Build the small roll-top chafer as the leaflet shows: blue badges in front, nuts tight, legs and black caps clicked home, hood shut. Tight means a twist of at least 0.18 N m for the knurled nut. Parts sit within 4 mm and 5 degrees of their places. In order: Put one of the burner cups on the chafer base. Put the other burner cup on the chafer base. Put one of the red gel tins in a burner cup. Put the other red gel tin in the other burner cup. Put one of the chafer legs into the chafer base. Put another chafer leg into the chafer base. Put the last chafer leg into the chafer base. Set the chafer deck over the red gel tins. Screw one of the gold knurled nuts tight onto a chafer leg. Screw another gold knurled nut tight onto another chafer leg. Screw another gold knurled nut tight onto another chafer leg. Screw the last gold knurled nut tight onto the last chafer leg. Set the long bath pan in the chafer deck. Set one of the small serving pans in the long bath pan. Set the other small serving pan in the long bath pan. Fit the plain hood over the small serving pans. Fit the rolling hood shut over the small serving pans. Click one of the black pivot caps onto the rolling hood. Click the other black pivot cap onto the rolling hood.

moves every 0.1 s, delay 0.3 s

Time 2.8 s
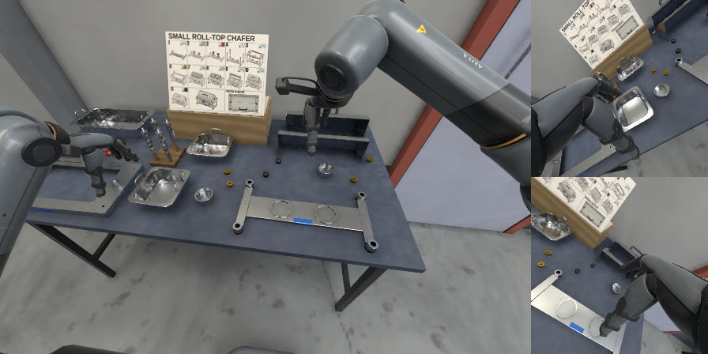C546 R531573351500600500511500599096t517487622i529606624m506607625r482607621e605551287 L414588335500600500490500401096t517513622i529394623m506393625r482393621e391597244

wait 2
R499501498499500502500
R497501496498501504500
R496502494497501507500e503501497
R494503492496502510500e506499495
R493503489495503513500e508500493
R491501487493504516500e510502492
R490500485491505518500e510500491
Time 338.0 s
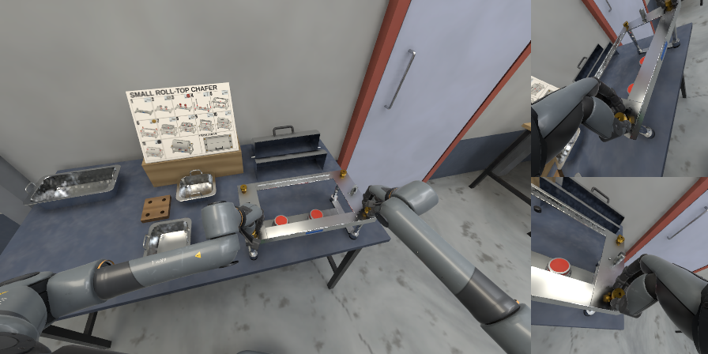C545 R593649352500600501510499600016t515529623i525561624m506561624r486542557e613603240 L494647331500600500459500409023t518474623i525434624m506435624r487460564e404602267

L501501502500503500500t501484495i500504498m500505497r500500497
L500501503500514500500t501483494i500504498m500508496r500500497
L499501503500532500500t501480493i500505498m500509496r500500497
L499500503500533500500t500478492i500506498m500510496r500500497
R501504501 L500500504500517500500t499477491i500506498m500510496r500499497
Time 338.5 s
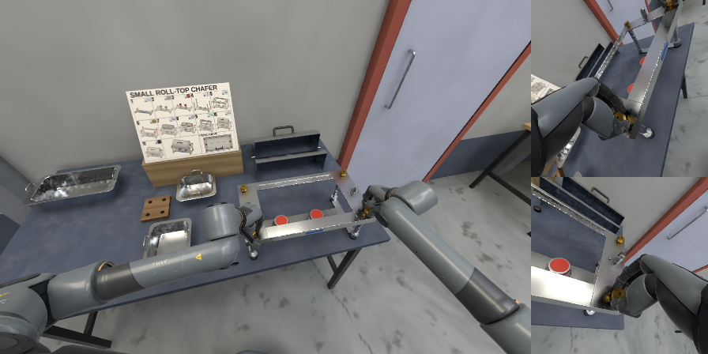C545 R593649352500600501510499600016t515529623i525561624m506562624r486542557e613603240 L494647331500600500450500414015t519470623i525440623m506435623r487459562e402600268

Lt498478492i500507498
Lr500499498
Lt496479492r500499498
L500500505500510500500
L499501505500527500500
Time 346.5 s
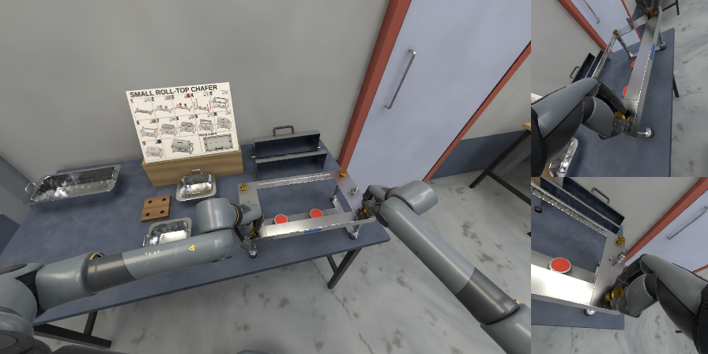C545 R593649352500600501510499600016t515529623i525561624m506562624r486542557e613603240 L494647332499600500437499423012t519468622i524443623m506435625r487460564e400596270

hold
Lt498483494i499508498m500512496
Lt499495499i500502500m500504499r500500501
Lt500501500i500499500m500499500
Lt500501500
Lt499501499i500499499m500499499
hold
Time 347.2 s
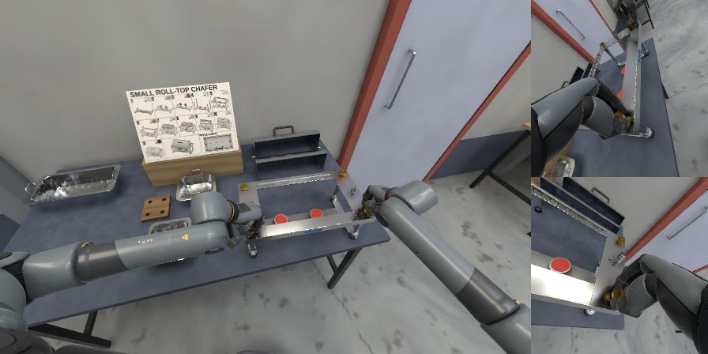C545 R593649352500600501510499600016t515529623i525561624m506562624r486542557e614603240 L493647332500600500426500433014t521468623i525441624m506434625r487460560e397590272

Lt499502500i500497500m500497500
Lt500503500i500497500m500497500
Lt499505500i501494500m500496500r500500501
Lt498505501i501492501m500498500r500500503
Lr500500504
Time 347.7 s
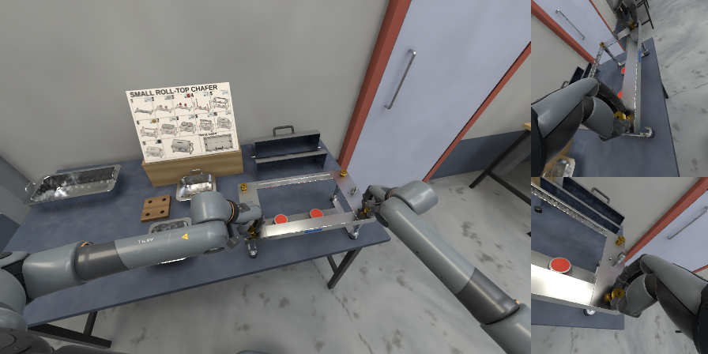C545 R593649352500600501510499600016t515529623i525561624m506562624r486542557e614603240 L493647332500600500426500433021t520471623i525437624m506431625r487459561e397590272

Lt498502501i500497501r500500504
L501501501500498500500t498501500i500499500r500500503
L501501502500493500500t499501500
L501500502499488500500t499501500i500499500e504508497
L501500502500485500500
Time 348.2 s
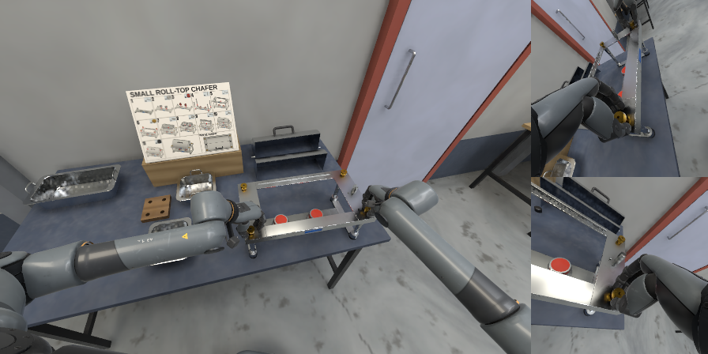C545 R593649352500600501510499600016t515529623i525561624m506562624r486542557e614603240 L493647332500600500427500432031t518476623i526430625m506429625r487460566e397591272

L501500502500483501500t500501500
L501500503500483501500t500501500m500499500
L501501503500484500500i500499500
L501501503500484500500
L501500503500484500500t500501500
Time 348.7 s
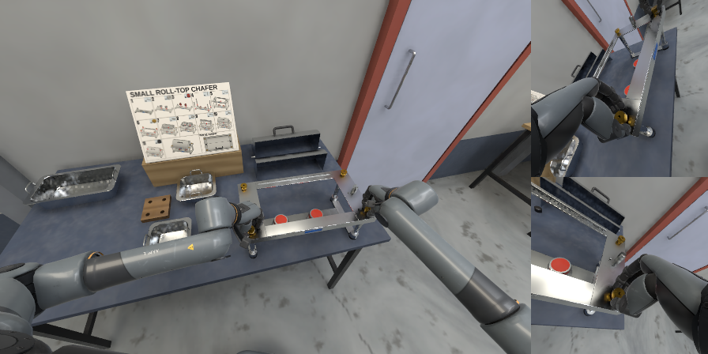C545 R593649352500600501510499600016t515529623i525561624m506562624r486542557e614603240 L493646332500600500449500414032t517478623i526429625m506429625r487460566e401597269

Rt505530488 L501500502500485501500
L501500502500487501500
L501501502500492500500
L501501502500496500500
hold
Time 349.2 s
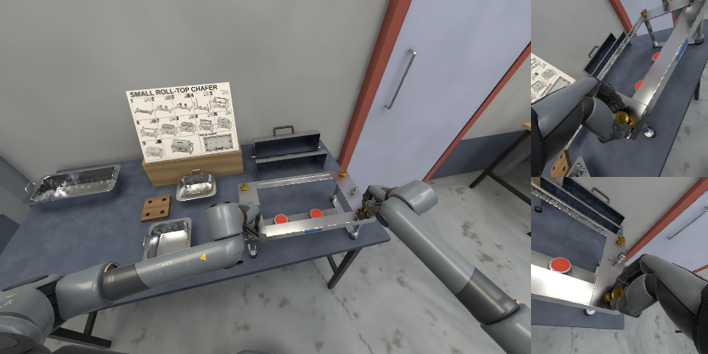C545 R593649352500600501510499600016t515529623i525561624m506562624r486542557e614603240 L493646333500600500476500403034t517478623i526428625m506428625r487460566e407605267

hold
hold
hold
L501501502
L502502503
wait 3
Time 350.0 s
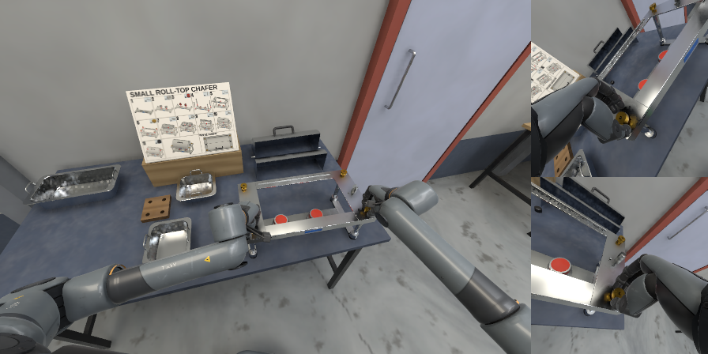C545 R593649352500600501510499600016t515529623i525561624m506562624r486542557e614603240 L492646333500600500480500402034t517479623i526428625m506428625r487460566e408605267

L501499499t500496500i500504500m500504500
L501498498t500493499i500503500m500504499e497497501
L501499499t500498500i500501500m500503500
Lt500497499i500502499m500503499
L501502501500501500500t501489498i499506499m500506498r500500498
Lt502478494i499511497m500511496r500500497
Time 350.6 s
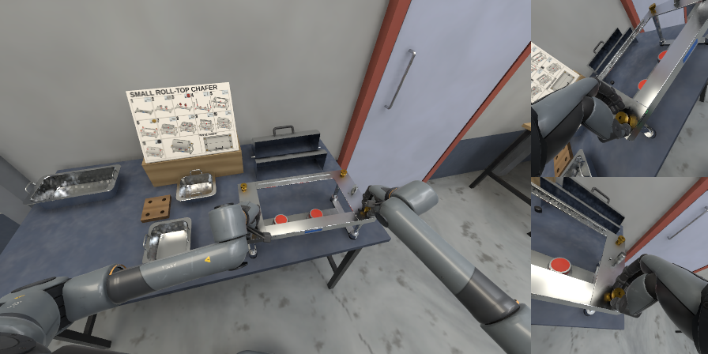C545 R593649352500600501510499600016t515529623i525561624m506562624r486542557e614603240 L493646333500600500480500402028t517475623i526431625m506431625r487460566e407605268

L500501501500501501500t503474491i499512496m500512495r500500497
L500501502500502501500i499509497r500500497
L500501503500503500500t502476491i499510497m500514495r500500497
L500501503500506500500r500500497
L500501503499522500500r500500497
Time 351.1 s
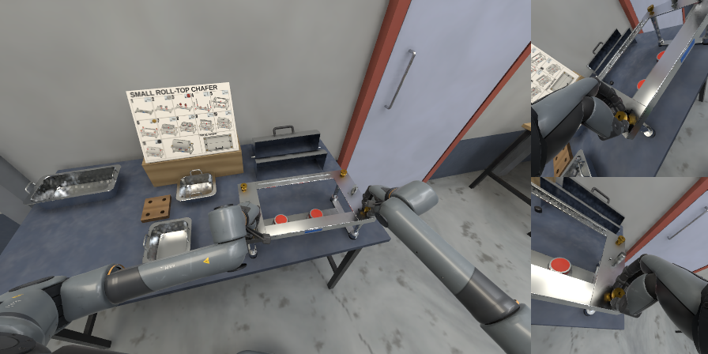C545 R593649352500600501510499600016t515529623i525561624m506562624r486542557e614603240 L493646332500600500478500402016t518469622i525437623m506435623r487460564e407605268

L499502502499536500500
L499502502500526500500t499476490m500512495r500499498
hold
hold
L502501501499501500500t497476491i499512497r500499499
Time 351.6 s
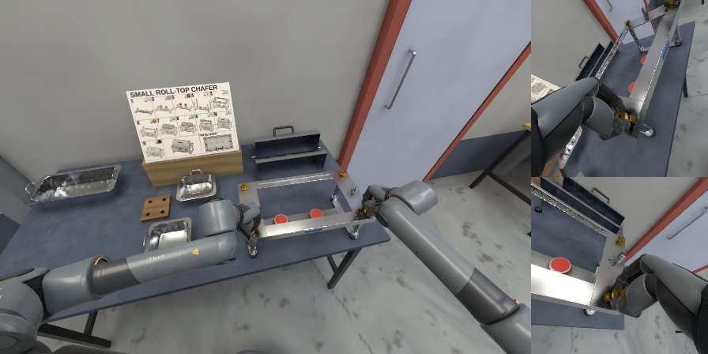C545 R593649352500600501510499600016t515529623i525561624m506562624r486542557e614603240 L493646333500600500445500417016t520469623i525436623m506437624r487459559e400596270

hold
hold
L501502501500513500500
L501503501499523500500
L501503501499517500500
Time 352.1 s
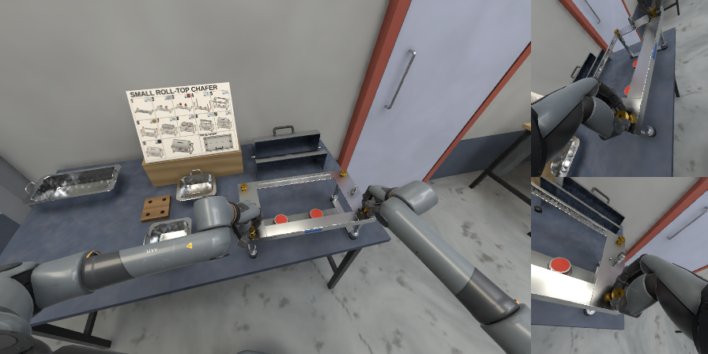C545 R593649352500600501510499600016t515529623i525561624m506562624r486542557e614603240 L492646332500600500442500418016t520469623i525436624m506437624r487458557e399595270

hold
Lt496476491i499513496m500510496r500499499
hold
R501501501 L501501501500500500500
hold
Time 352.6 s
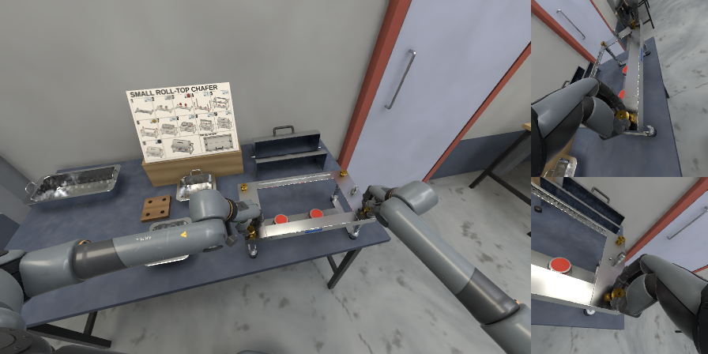C545 R593649352500600501510499600016t515529623i525561624m506562624r486542557e614603240 L492646333500600501426500433016t520469623i525435624m506438623r487458557e397589272

hold
Lt496476490
R501501501 L501500501500500500500
hold
hold
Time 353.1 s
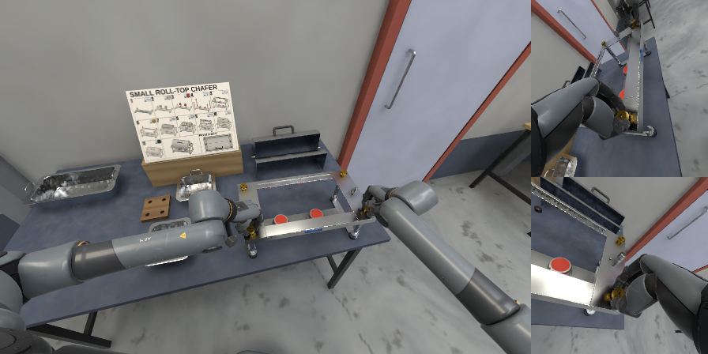C546 R592649351500600501510499600016t515530623i525562624m506562624r486542557e614603240 L492646332500600501427501432016t519469623i525436624m506438624r486457556e396589272

hold
Rt505528489i499490496m500488494 Lt498478492i499512496
Rt502514496i500495499m500494498 Lt498489496i500506498m500505498
R503503502t500499500i500500501m500500501 Lt500501500i500500501m500499500
R503503503t500499500i500501500m500501500 Li500499500
R503504502t500499500i500502500m500502500 Lt499501500i500499500m500498500
hold
Li500499500m500499500
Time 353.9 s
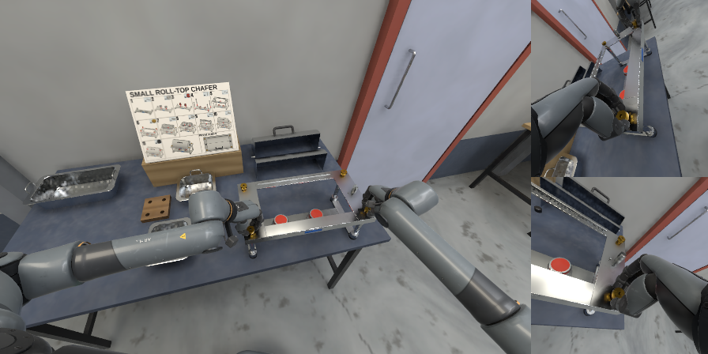C546 R593649351500600501510499600018t515528623i525562625m506562625r486542557e614603240 L492646332500600501427501432018t519470623i525435624m506437624r486457556e396590271

R502502501t499499500i500502500m500503500 L501500501t500502500i500497500m500497500
R502499501t498500500i500501500m500501500 L501498501499502501500t500501500i500499500m500498500
R502495501t499496500i500505500m500505500r500499503 L501494501t499506500i500495500m500494500r500501502
R500491500t500500499i500502500m500501500r500499505 L501490500t499502500i500499500m500498500r500501505
R499489500t501496499i501506500m500506500r500499505 L500486500t499507500i500495500m500494500r500501505
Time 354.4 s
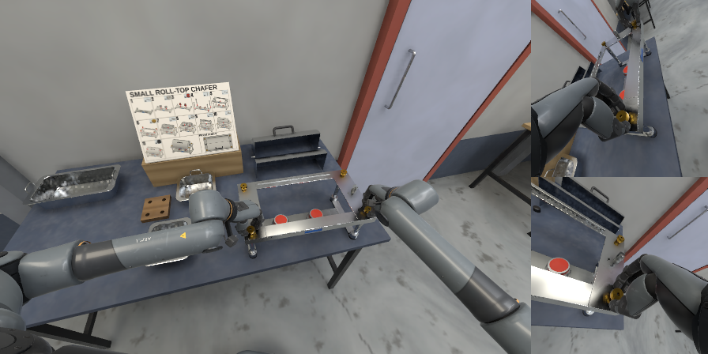C546 R593648352500600500510500599024t515524624i525565625m506566625r486542557e614602240 L492645332500600500426500433024t519473623i525432624m506433624r486457556e396589272

R499489499t501500500i500502500m500502500r500499505 L499484502t499502500i500499500m500498500r500501505
R499485499t501496501i501506500m500506500r500499505 L497479507499499500500t499504500i500496500m500495500r500501505
R500480500 L495471515499497500500r500501504
R500470501 L494464522500496500500r500501503
R500459500r500500501 L493459525500495500500
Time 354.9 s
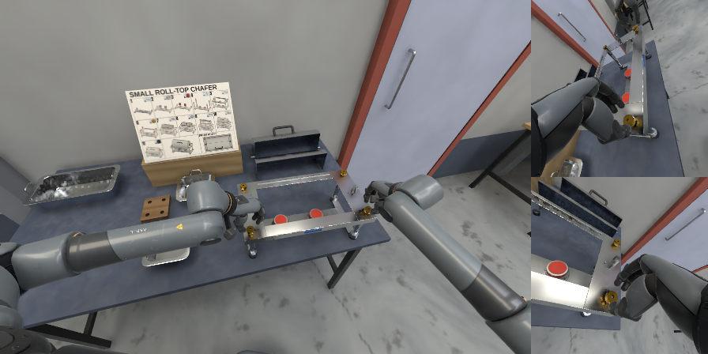C546 R593642352500600501510499600033t516521623i526571625m506571625r487540564e615601240 L492637334499600500426499433035t517479623i526428625m506427624r487459563e395585274

R500456500i500501500 L492458525500495500500
R500460499 L492457525501495500500
R499473500 L492457526501495500500
R500489500 L493457527500495500500
L493458526500495500500
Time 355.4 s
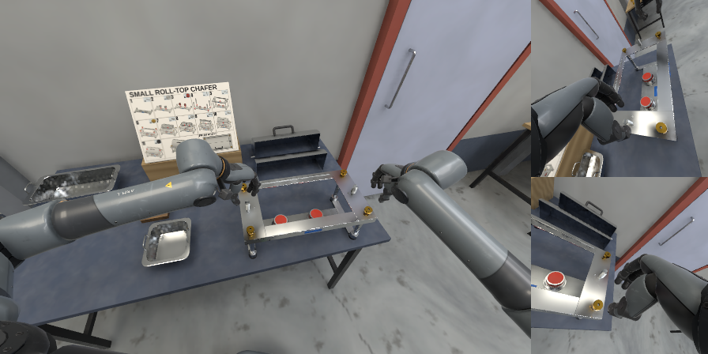C546 R593622352500600501510499599039t516519624i526575625m506575625r487540567e618595243 L488615346500600500432500427039t517481623i526425625m506425624r487460566e395575281

L493457526500495500500
R500500500 L493461523500496501500
L494467519500496501500
L496478512
L498490505
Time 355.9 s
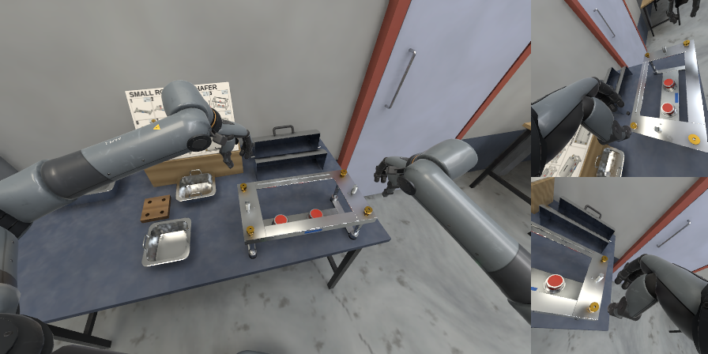C546 R593619352500600500510500599039t516519624i526575625m506575625r487540567e619594244 L484592360500600500438500421039t517481623i526425625m506425624r487460566e398566289

hold
hold
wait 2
R499500499 L500500499
R499499498
L499500499
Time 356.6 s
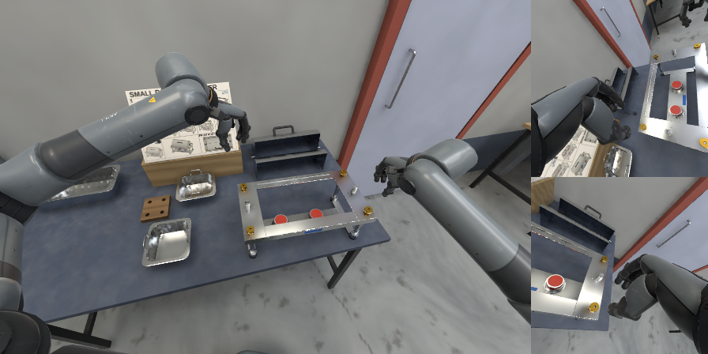C546 R593619352500600500510500599039t516519624i526575625m506575625r487540567e619594244 L483586363499600500440499420039t517481623i526425625m506425624r487460566e400564291

hold
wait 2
Rt501499500i500502501m500501500
Rt500491501i501510502m500506501r500499506
Rt500480501i502517502m500517502r501500526
Rt500474498i502525498m500522501r499526549
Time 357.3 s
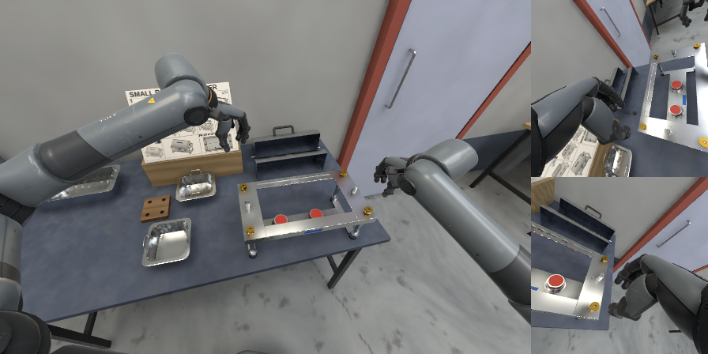C546 R593619351500600500510500599040t516519624i526576625m506575625r487540567e619594244 L482586363499600500440499420039t517481623i526425625m506425624r487460566e400564291

Rt501478497m500522500r495563546
Ri501512497m500517498r495564525
hold
Rr499514497
Ri500501500
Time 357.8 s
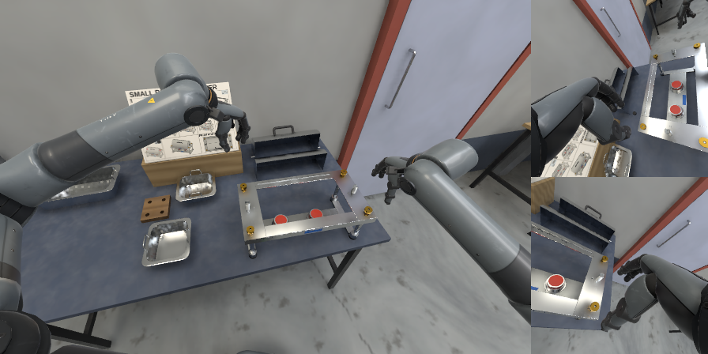C546 R593619351500600500510500599096t517489622i529604624m506603626r483593624e619594244 L482586363499600500440499420039t517481623i526425625m506425624r487460566e400564291

R500500500 B500500502
B500500507
B500500515
B500500523
L498500500 B500500529
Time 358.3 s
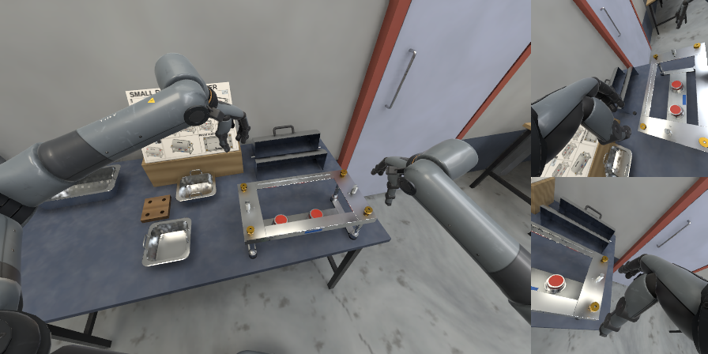C546 R593619351500600500510500599096t517487622i529605624m506607625r482607621e619594244 L482586363499600500440499420039t517481623i526425625m506425624r487460566e400564291

R498499501 B500500535
B500500541
R499500500 B500500548
L499500499 B500500553
B500500558
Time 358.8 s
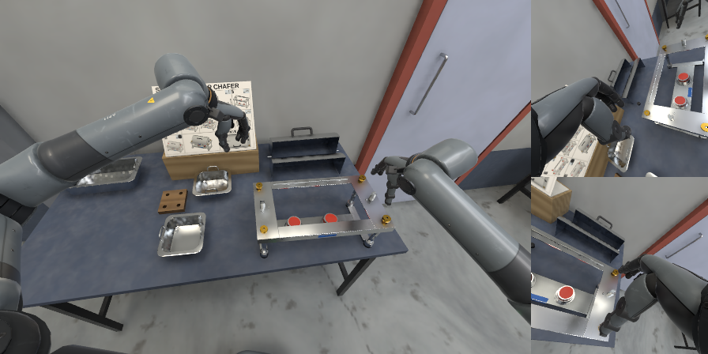C546 R593619352500600501510499599096t517487622i529605624m506607625r482607621e619594244 L482586363499600500440499420039t517481623i526425625m506425624r487460566e400564290

B500500563
R499500500500499500500 L499500500 B500500567
L499500500500499500500 B500500571
B500500575
B500500578
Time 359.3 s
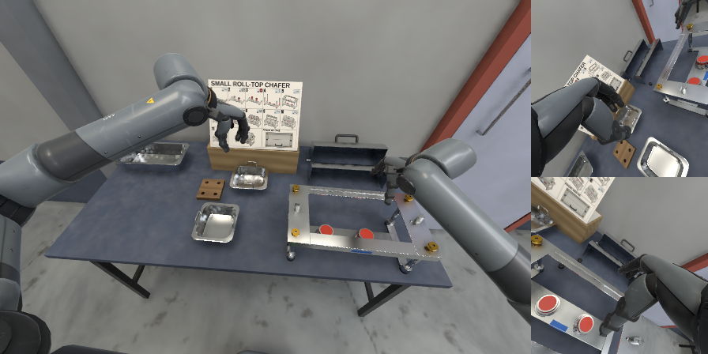C546 R593619352500600500509500600096t517487622i529605624m506607625r482607621e619594244 L482586363499600500440499420039t517481623i526425625m506425624r487460566e399564290

R499499500 B500500580
B500500581
B500500583
B500500583
B500500583
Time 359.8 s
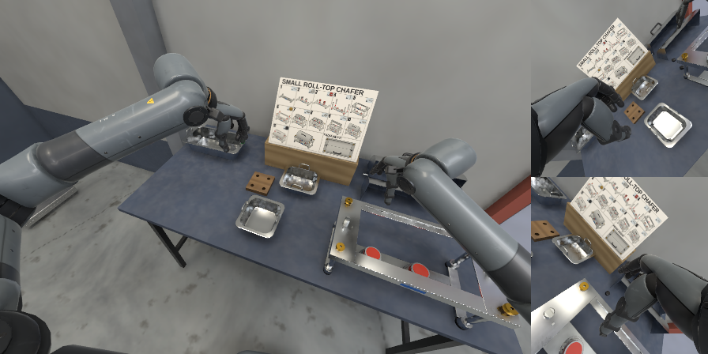C546 R593619352500600500509500600096t517487622i529605624m506607625r482607621e619594244 L482586363499600500441499419039t517481623i526425625m506425624r487460566e399564290

B500500582
B500500581
B500500580
B500500577
B500500573
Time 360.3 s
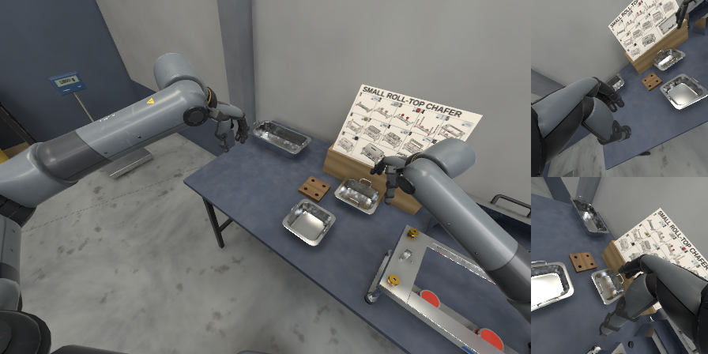C546 R593619352500600500509500600096t517487622i529605624m506607625r482607621e619594244 L482586363499600500441499419039t517481623i526425625m506425624r487460566e399564290

B500500569
R501500499 B500500565
B500500561
B500500556
B500500550
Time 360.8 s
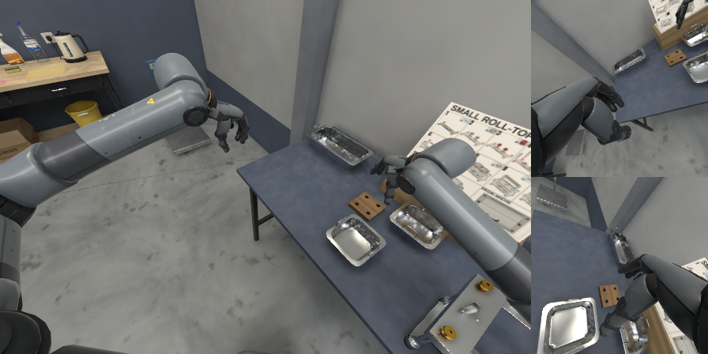C546 R593619352500600500509500600096t517487622i529605624m506607625r482607621e619594244 L482586363499600500441499419039t517481623i526425625m506425624r487460566e399564290

R501500499 B500500544
B500500538
B500500531
L502499500 B500500525
R501500499 B500500518
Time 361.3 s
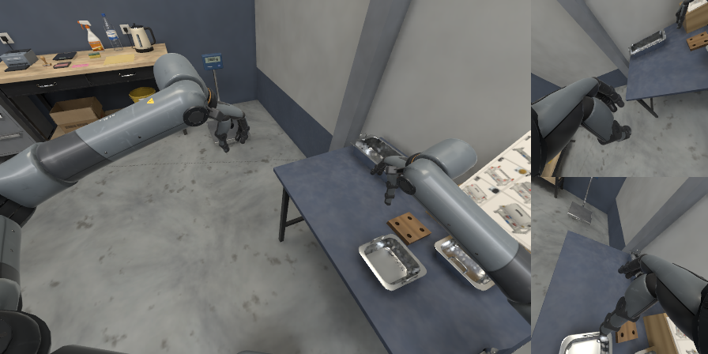C546 R593619352500600500509500600096t517487622i529605624m506607625r482607621e619594244 L482586363499600500441499419039t517481623i526425625m506425624r487460566e400564290

R502500499500501500500 L502500500500501500500 B500500511
hold
B503500498
B510500495
B517500491
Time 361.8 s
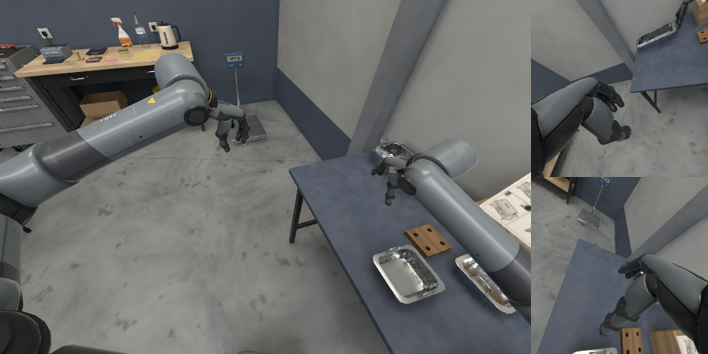C546 R593619351500600500510500599096t517487622i529605624m506607625r482607621e619594244 L483586363500600500440500420039t517481623i526425625m506425624r487460566e400564291

B523500488
B530500484
B536500482
B542499479
B547499476
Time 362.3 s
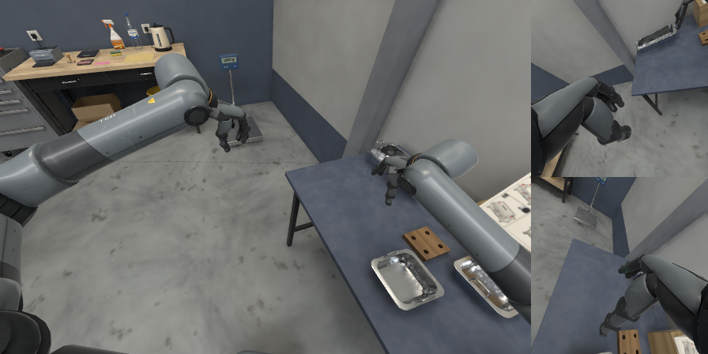C546 R593619351500600501510499599096t517487622i529605624m506607625r482607621e619594244 L483586363500600500440500420039t517481623i526425625m506425624r487460566e400564291

B551499475
R501501501 B555499475
B560499472
B562498470
B565498468
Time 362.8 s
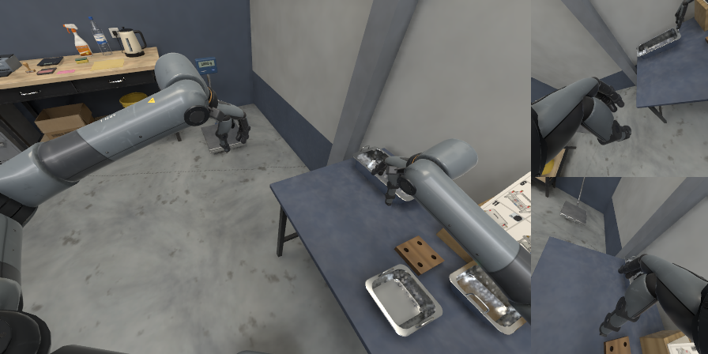C545 R593619351500600501510499599096t517487622i529605624m506607625r482607621e619594244 L483586363499600500440500420039t517481623i526425625m506425624r487460566e400564291

B566498469
L502500500 B567498470
B566498469
B567498469
B565498470
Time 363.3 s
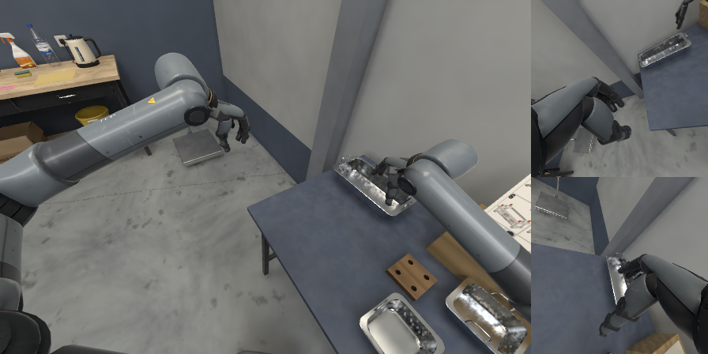C546 R593619351500600500510500599096t517487622i529605624m506607625r482607621e619594244 L483586363499600500440499420039t517481623i526425625m506425624r487460566e400564290

B563498471
B560498472
B557498474
B552499476
B549499479
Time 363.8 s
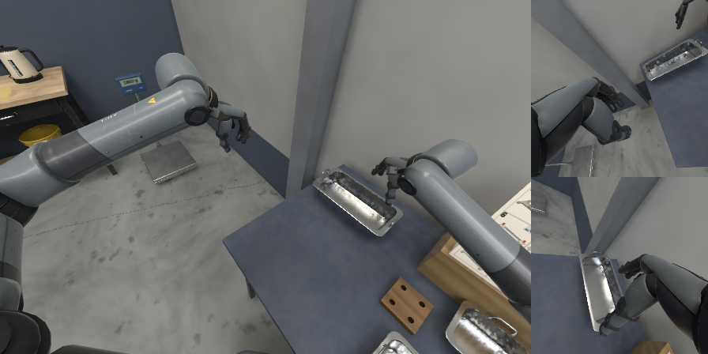C546 R593619351500600500510500599096t517487622i529605624m506607625r482607621e619594243 L483586363499600500440499420039t517481623i526425625m506425624r487460566e400564290

B543499480
B537499482
L499499497 B532499486
B525499489
R499499499 B518500492
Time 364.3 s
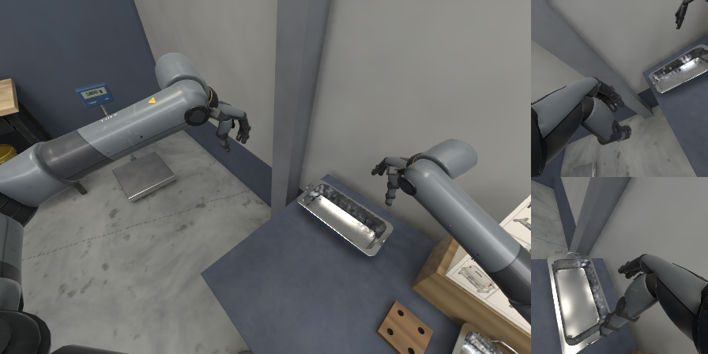C546 R593619351500600500510500599096t517487622i529605624m506607625r482607621e619594243 L483586363499600500440499420039t517481623i526425625m506425624r487460566e400564290

R499498498 B512500496
L499498498
hold
hold
hold
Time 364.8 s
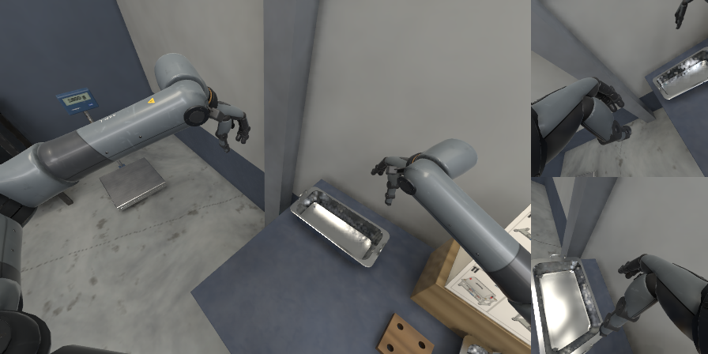C546 R593619351500600500510500599096t517487622i529605624m506607625r482607621e619594243 L482586363499600500440499420039t517481623i526425625m506425624r487460566e400564290

hold
hold
hold
hold
hold
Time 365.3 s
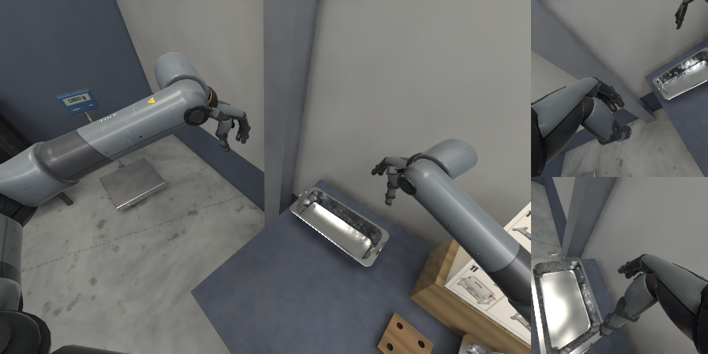C546 R593619351500600500510500599096t517487622i529605624m506607625r482607621e619594244 L483586363499600500440500420039t517481623i526425625m506425624r487460566e400564291

R493508498501504500500t500501500i500499500m500499500r500497500
R486517497502507499500t500506502i500496501m500498500r500495500
R483521497502508499500t500501501i500498501r500497500
R483520497502508499500t500505501i500498500m500495500r500495500
R484520496502508499500i500499499
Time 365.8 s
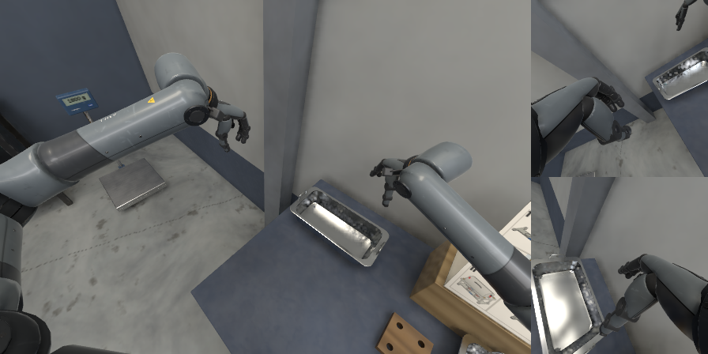C546 R591621351500600501514499599096t517488622i529603625m506607625r482605621e618595244 L482586363499600500440500420039t517481623i526425625m506425624r487460566e400564291

R484520496502508499500t500505501i500499499m500495500r501494500
R484520497502508499500i500502498m500495500
R483520497502508499500i500503498m500495500r500495500
R483519497502508499500i500504498m500495500
R484520497501508499500t499501500i501508498m500495500r500495500
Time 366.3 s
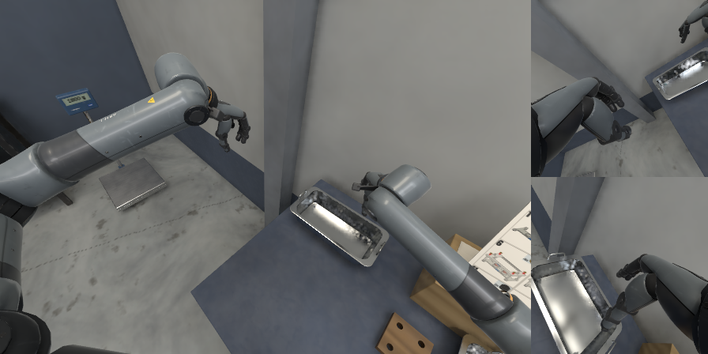C546 R581633349503600506531494595086t517495624i528594627m506600625r483596621e610605243 L483586363499600500440499420039t517481623i526425625m506425624r487460566e400564291

R484520496502508499500t499495499i501509498m500495500
R483520496502509499500m500495500r500495500
R483520496502509499500t500496499m500495500
R483519497502508499500t500505501i500499500m500499500r500502500e486508503
R484520497502508499500t500516503i500493502m500498500r500503500
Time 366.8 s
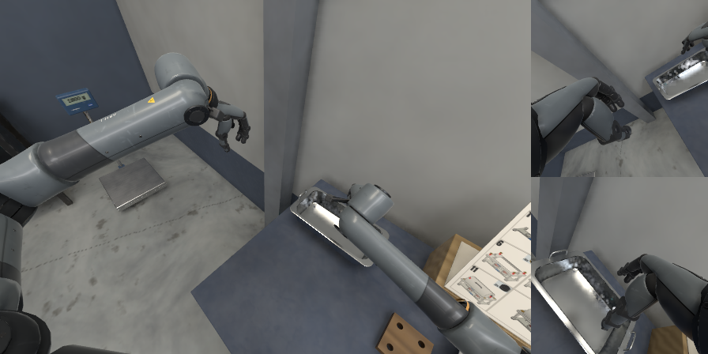C546 R573643347506600508544490589087t517493624i528600625m506592625r483591621e604610242 L483586363499600500440499420039t517481623i526425625m506425624r487460566e400564291

R484520497502508499500t500505500i500498499m500495500r500495500
R483520497502508499500t500506499i500496498r501494500
R483519497502508499500t500504498i500496498m500495500r500495500
R484521496502508500500t500508499m500495500r500495500
R485523497502507500500t500510500i499494499m500495500r500495500
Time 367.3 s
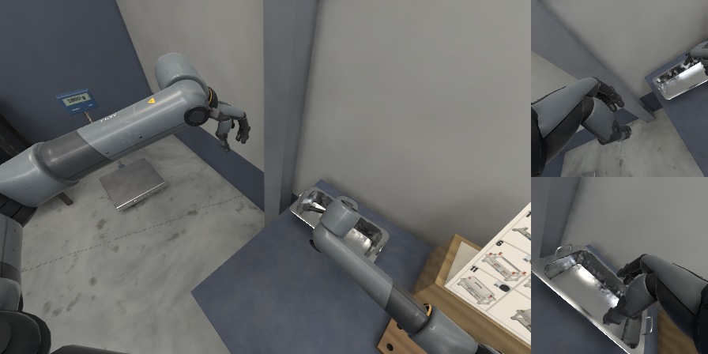C546 R563655346509599511559485580072t517501624i528595627m506586625r484586621e593617244 L483586363499600500440499420039t517481623i526425625m506425624r487460566e400564291

R489526498501505499500t500504500i499489500m500496500r500495500
R494527499500503499500t500504500i499489500e492503503
R497519499500502500500t500503500i500495500e497501502
R500508500t500501500m500499500
Rt501508499i500496499m500497499
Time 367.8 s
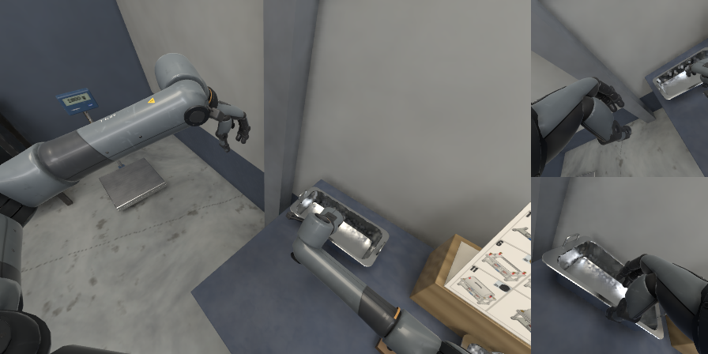C546 R556669344512598512567483572052t517511624i527581625m506579625r484580621e584620245 L483586363499600500440500420039t517481623i526425625m506425624r487460566e400564291

R500500499t500501500i500498500m500499500
Rt500505500i500497500m500499500
Rt499498500i500501500m500501500
R501501500t500499500r500499500
R504508498i500501500
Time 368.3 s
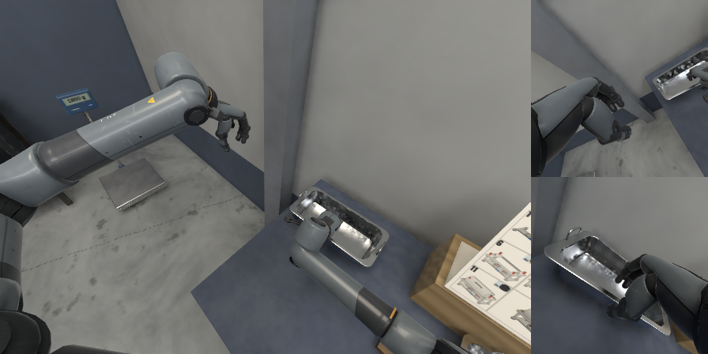C546 R556671344512598513568483571044t517517624i526577625m506577625r485579621e584620246 L483586363499600500440500420039t517481623i526425625m506425624r487460566e400564291

R506515496r500499500
R505517497i500499500m500499500r500499500
R503517501i500500501m500501500r500499500
R502517502t500505500i500498500m500499500r500499500
R502516502t500501500i500499500
R501510501t500504500i500497500
